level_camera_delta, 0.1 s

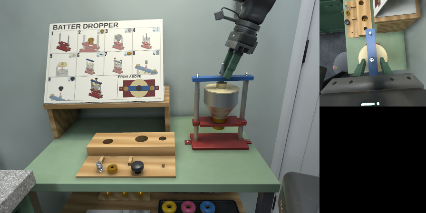R 198 144 642, -36 93 1, 5 0 100, 42. Camera 392, -1 36 93, 100 4 0

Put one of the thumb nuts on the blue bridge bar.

R495475500500500497500
